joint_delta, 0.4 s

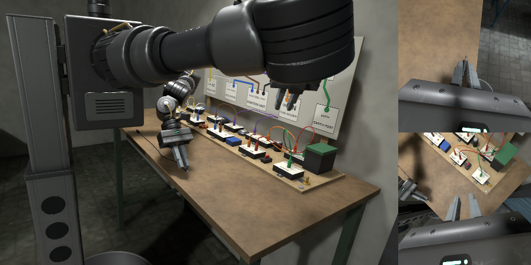R joints 115 71 -89 119 -74 24 87, 467 -343 278, 26 46 -85, 87 -49 0, 20. L joints 73 -2 -104 126 -45 -46 108, 267 -152 42, 7 -69 -72, -100 -9 -1, 11. Torso joints 738. Base. Camera -32 -836 415, 43 84 -33, 90 -43 6

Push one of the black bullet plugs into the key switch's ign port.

R500499500500500500501500 L699480565488368698504489 B500500500
